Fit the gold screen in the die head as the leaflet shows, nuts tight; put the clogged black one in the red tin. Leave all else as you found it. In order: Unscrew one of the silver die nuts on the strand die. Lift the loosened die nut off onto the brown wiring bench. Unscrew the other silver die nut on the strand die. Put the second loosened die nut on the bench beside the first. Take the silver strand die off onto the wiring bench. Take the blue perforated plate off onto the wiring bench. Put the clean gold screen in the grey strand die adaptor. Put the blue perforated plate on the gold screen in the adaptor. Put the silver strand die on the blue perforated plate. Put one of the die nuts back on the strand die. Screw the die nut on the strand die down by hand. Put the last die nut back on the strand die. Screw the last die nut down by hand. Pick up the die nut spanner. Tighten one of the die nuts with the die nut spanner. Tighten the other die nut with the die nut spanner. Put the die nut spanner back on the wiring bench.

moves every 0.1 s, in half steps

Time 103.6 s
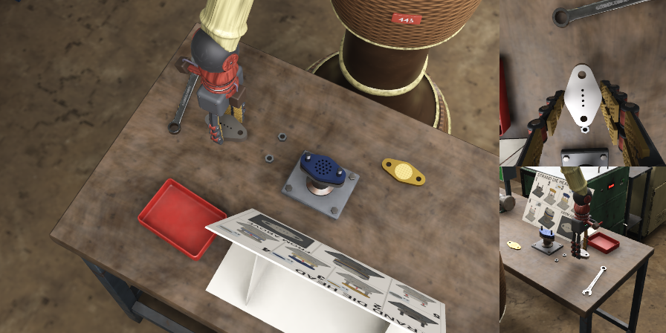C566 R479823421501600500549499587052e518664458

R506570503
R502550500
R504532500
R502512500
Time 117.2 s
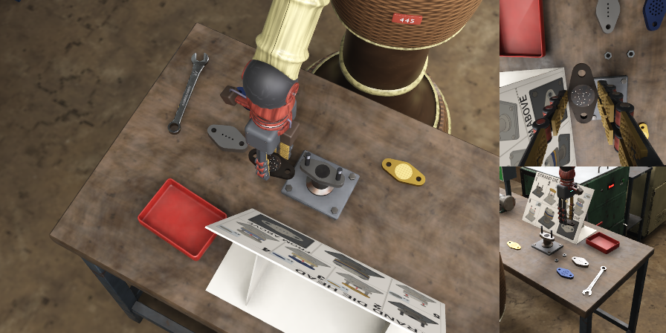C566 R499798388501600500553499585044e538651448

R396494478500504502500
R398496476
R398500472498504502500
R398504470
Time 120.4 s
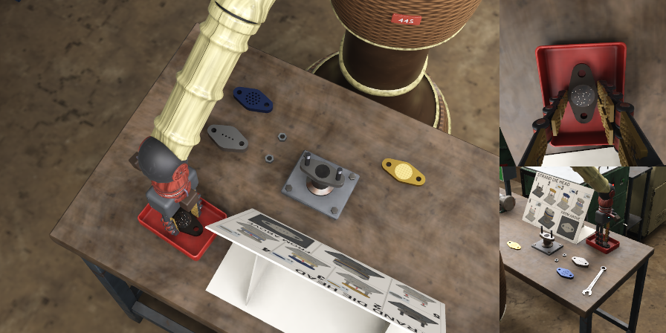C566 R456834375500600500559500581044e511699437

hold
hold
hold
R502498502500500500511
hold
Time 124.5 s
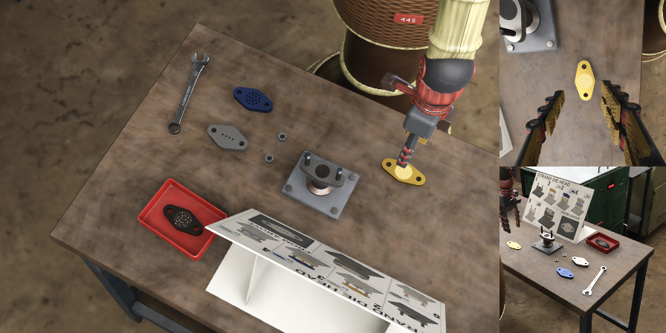C566 R570812399498600500553501585055e575649445

R506574503
R500558502
R498532504
hold
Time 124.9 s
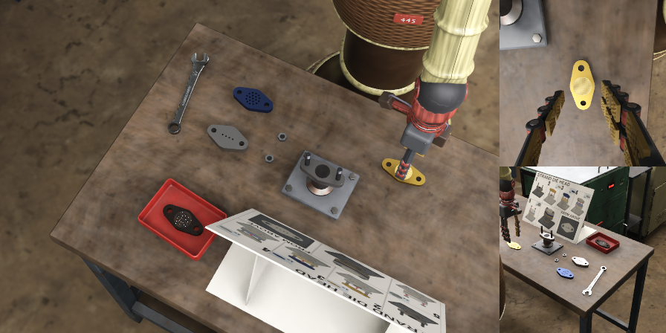C566 R571825399500600501553500585055e574659438

R500498502
hold
hold
hold
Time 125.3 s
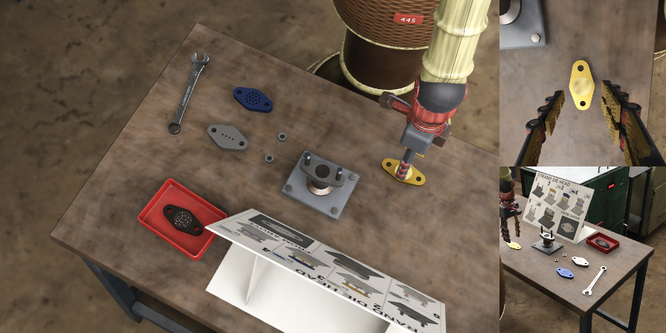C566 R571825399500600500553500585055e574659438

hold
R494498501
hold
hold
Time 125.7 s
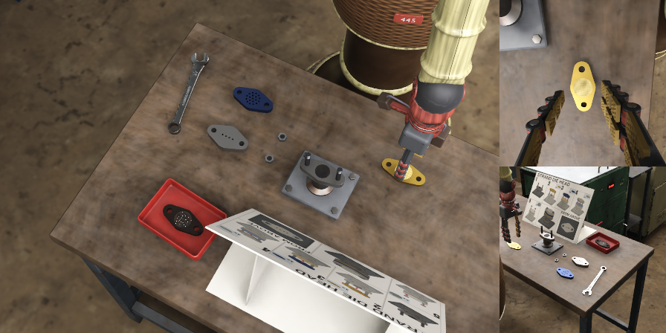C566 R570825399500600500553500585055e574659438

R498496502
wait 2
R500512502500498500505
R500528502
R500540504500498500500
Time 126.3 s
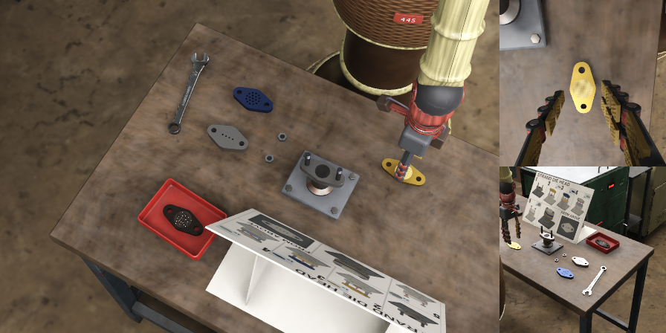C566 R570828399500600501552500585055e574662436

R500536502498498500500
R500528504
R500518504
R498508502
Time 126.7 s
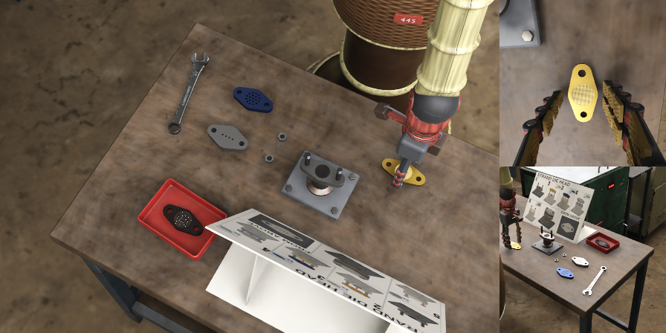C566 R571835399500600500551500586060e574667434

hold
R498498502
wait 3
R500498504500500500473
hold
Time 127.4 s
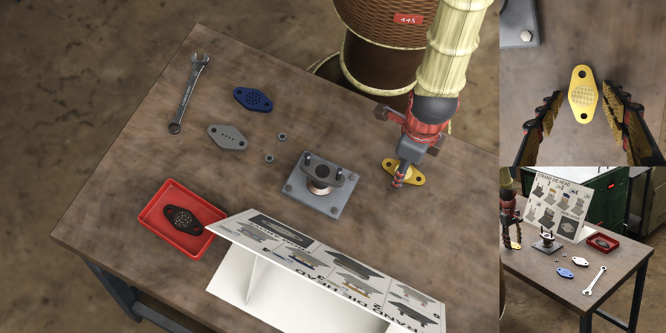C566 R570835399500600500551500586060e573667433

hold
R498496502
hold
hold
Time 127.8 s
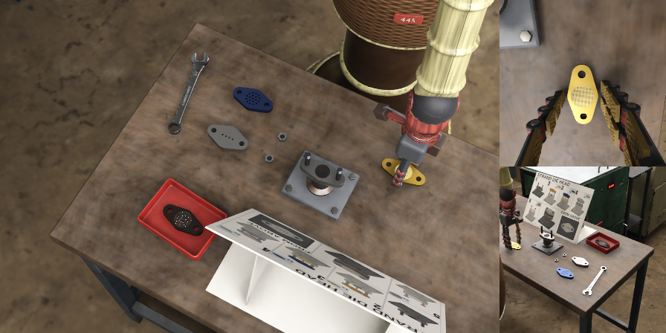C566 R570835399500600500551500586051e573667433

hold
hold
hold
hold
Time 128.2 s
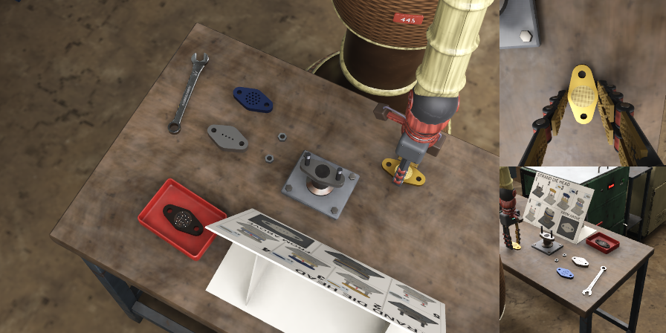C566 R570835399500600500551500586044e573667433

R500492502
R500474502
R500448502
R498420500
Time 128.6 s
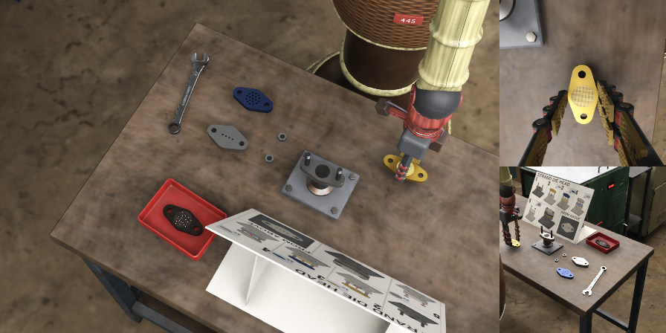C566 R571829399500600500551501586044e574664436

R498400500
R498392500
R492394499502498498500
R468410497
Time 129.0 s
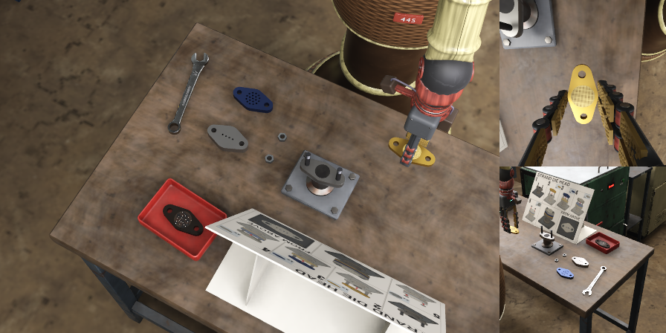C566 R570809399500600500550500586044e575648446

R438426492
R409458489500500500500
R393480486
R385498489
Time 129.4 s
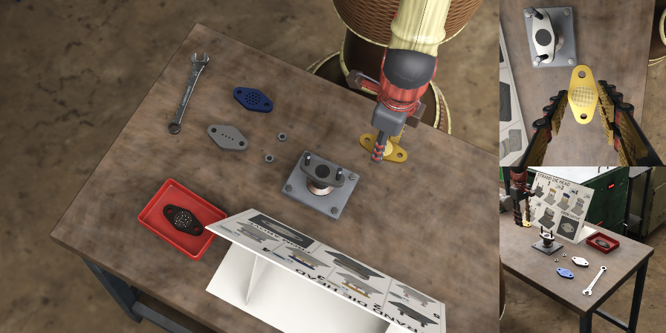C566 R555802397501600500550500587044e566643450

R385496487500498502500
R391496488
R400498491
R426508493
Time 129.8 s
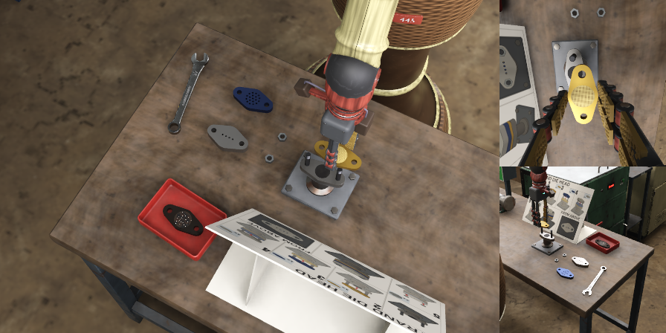C566 R533802394501600500549499587044e554646449

R454516496
R480514500
R494504501
hold
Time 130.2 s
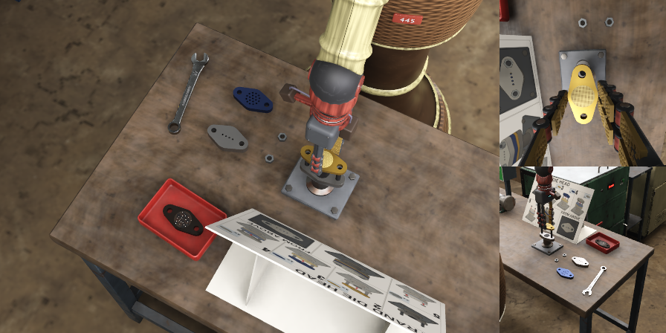C566 R526805393500600500549500587044e551649448

R502496502
hold
hold
hold
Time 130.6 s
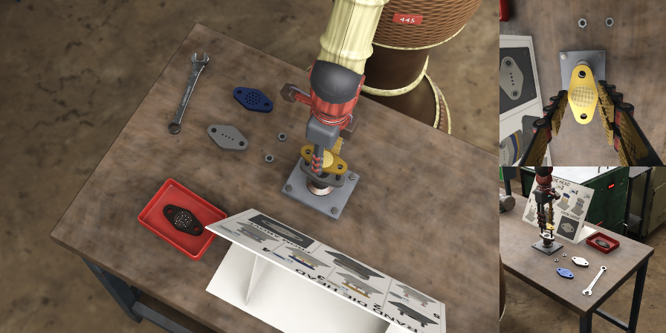C566 R526805393500600500549500587044e551649448

R504496500
hold
hold
hold
R500502504
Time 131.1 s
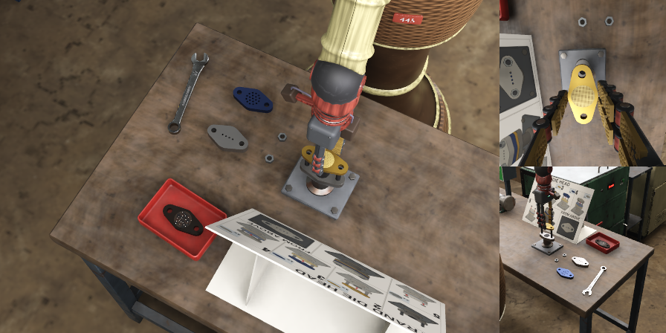C566 R527805393500600500549500587044e551649448

R500510504
R500520504
R500526502
R502536502
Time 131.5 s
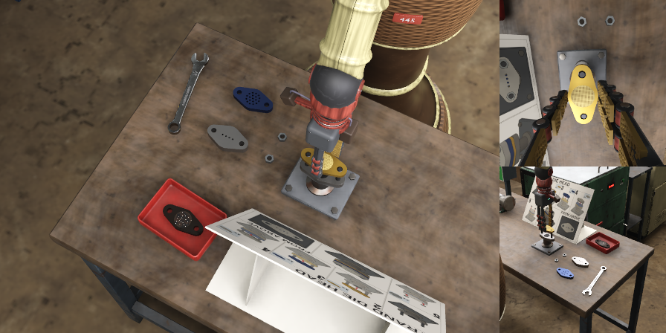C566 R526808393500600500549500587044e550652446

R502542502
R502538502
R502526502
R502510502
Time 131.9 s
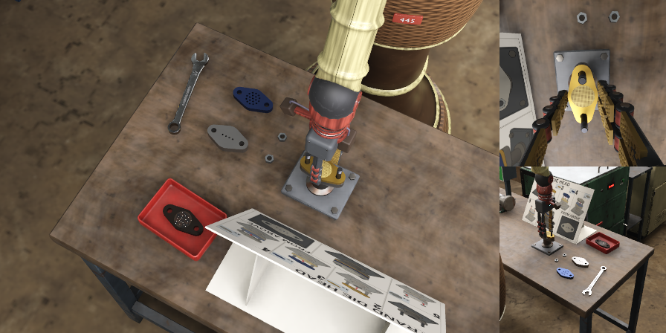C566 R527817393500600500549500587044e548658443

hold
hold
R500500502500500500516
hold
hold
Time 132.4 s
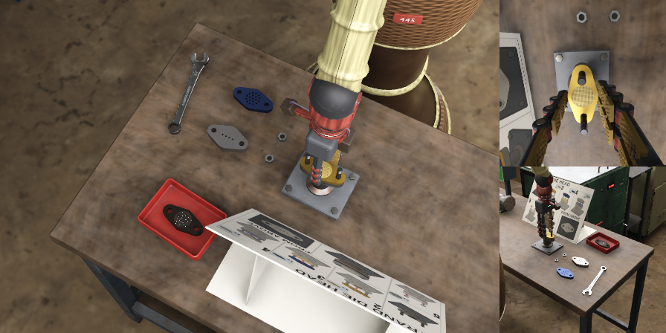C566 R527817393500600500549500587044e548658442

hold
hold
hold
hold
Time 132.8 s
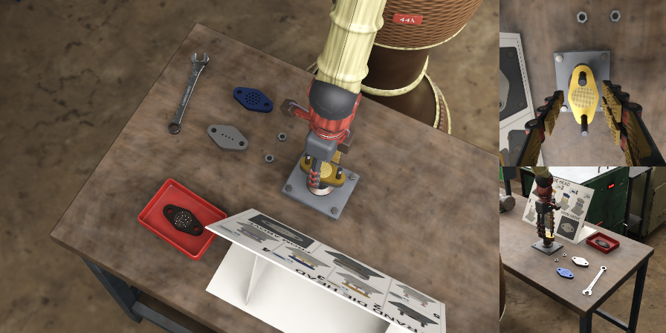C566 R526818393500600500549500587060e548658442

hold
R502492502
R502474502
R500452502
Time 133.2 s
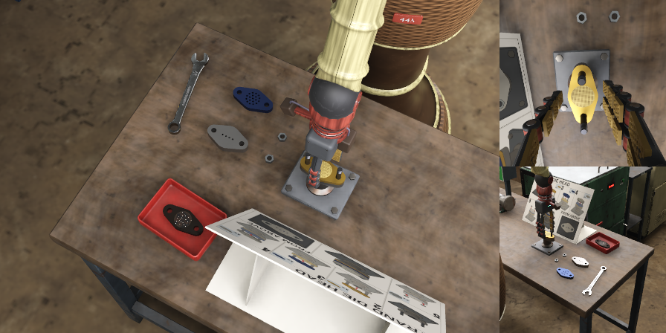C566 R527816393500600500549500587060e548657443

R500432504
R495426512498500502500
R479440532493500505500
R462460559489500509500
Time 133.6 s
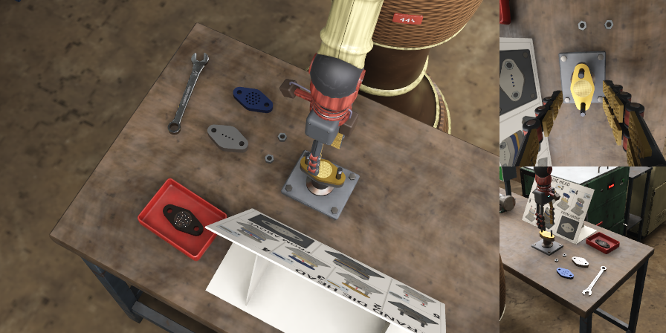C566 R525803395498600497549503587060e551647451

R448478582485500511500
R441484591483500512500
R439490595487500511500
R439494595493500507500
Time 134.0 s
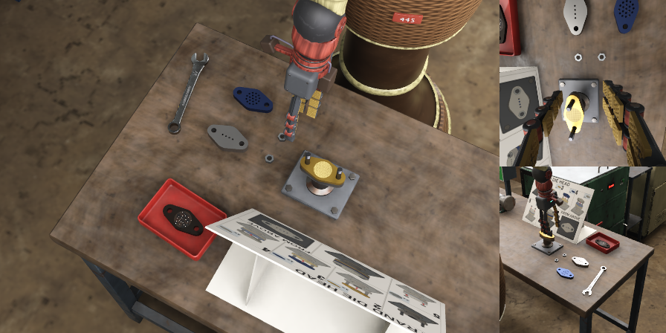C566 R515800410492599487548515586060e547640464

R439500595502500502500
R439502597508500497500e460504540
R441510595515500489500e451514528
R445520591519500488500e444524517
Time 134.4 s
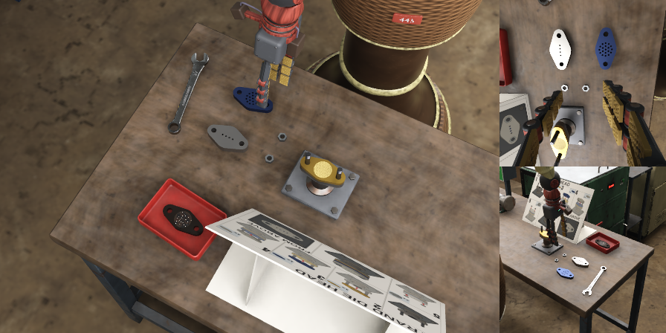C566 R501801432493599490549512587060e539640474

R455540576517500490500
R466562559515500491500
R483578537
R492580519506500499500
